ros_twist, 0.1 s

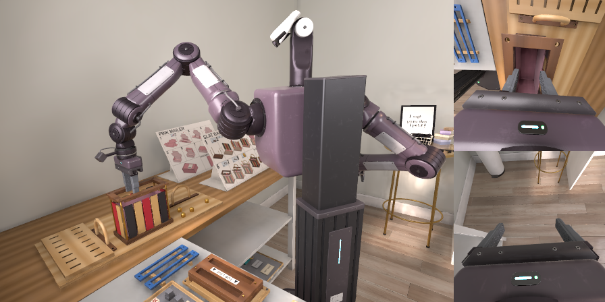R 322 -478 -6, 40 -55 -73, -81 -59 0, 110. L 205 570 174, 0 0 -100, 88 48 0, 44. Base. Camera -721 499 542, 92 -28 -27, -31 -95 -6

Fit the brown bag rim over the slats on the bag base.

right_twist: {linear: {x: 0.000, y: 0.000, z: 0.000}, angular: {x: 0.00, y: 0.00, z: 0.00}}
right_gripper: {position: 0.110}
left_twist: {linear: {x: 0.000, y: 0.000, z: -0.024}, angular: {x: 0.00, y: 0.00, z: 0.00}}
left_gripper: {position: 0.047}
cmd_vel: {linear: {x: 0.000, y: 0.000}, angular: {z: 0.00}}
